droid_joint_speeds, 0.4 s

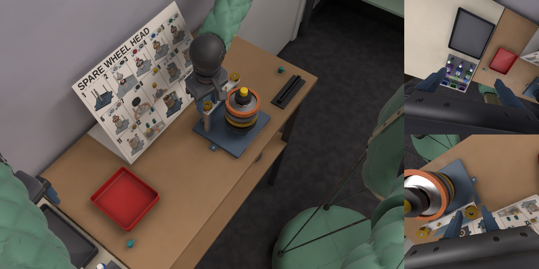R joints 91 24 -103 115 -95 78 -65, 611 65 1009, 0 0 -100, 39 92 0, 42. L joints -30 117 20 101 111 -73 20, 709 593 1185, 0 0 -100, 0 -100 0, 110. Torso joints 779. Camera 298 659 1903, 26 -47 -84, -88 -47 -1

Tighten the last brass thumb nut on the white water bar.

[0.06, -0.01, -0.04, 0.00, 0.04, -0.04, -2.01, 0.62, 0.01, 0.00, 0.00, 0.00, 0.01, -0.01, 0.00, 0.00, -0.007]
